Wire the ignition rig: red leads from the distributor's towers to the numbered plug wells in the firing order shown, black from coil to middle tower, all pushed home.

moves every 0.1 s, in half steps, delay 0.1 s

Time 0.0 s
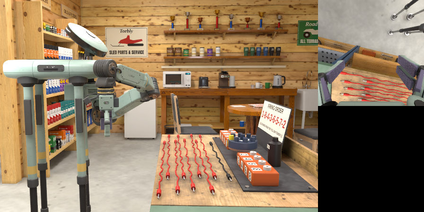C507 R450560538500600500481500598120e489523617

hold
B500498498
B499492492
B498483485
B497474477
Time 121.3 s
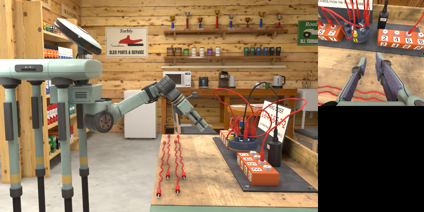C507 R547563591564577505509499400024e491532676

R414512497487450548500e523484459
R418512488485446544500e521488463
R421510474483444541500e521490463
R423510456481442539500e523492461
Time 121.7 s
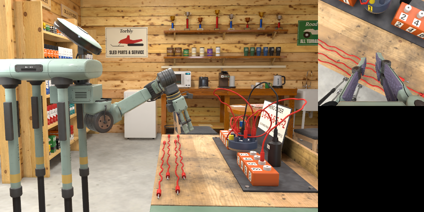C507 R529566590532594514543498410024e495528669

R434512430477442535500e529498453
R453512401475444531500e534502441
R473512381471442527500e538506431
R490514374471442523500e534508433
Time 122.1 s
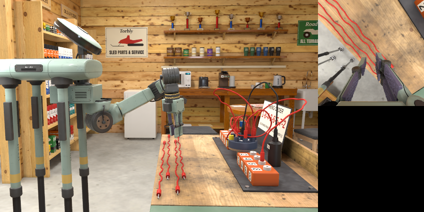C507 R517568574506600505575499434024e500527660

R508520380471440519500e530514443
R529530391470438513500e525520457
R542548417472440509500e519530481
R542570445474444505500e512538506
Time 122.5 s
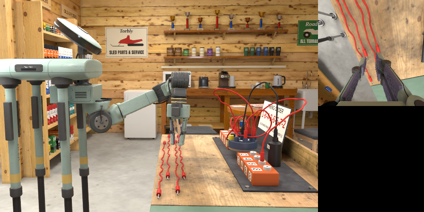C507 R520573551496599486596500471024e506529647

R533576469480458503500
R518564487488476500500
R506540496
R502520500
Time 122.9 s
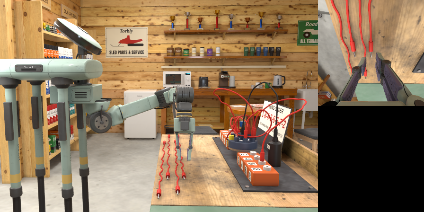C507 R525586545498597475600501496024e509536648

R502506500498500498500
hold
hold
R500534516e497510518
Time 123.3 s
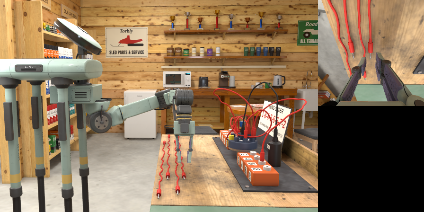C507 R526588545499596474600500496024e509538649

R501564530
R501566524
R500546508
R500530500
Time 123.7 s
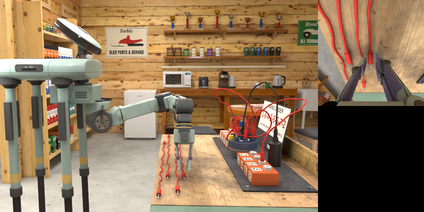C507 R526598549499596473600500496024e508542654

R500518500
hold
hold
R500500500
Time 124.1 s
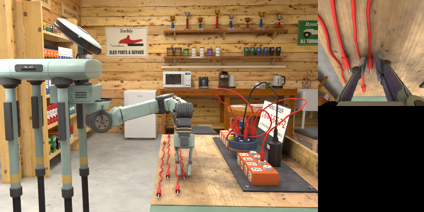C507 R526602549499596473600500496024e509545654

hold
R500500500502500500476
hold
hold
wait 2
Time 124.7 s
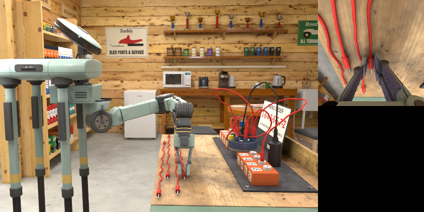C507 R526602549499597474600500496016e509544653

hold
hold
hold
R500496500
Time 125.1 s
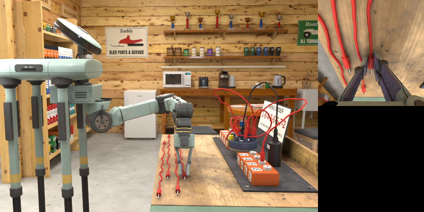C507 R526602549499597474600500496015e509544653

R502472500e496484500
R504442500500502500500e494470496
R510422502510522500500e499460474
R514420502520546497500e507460452
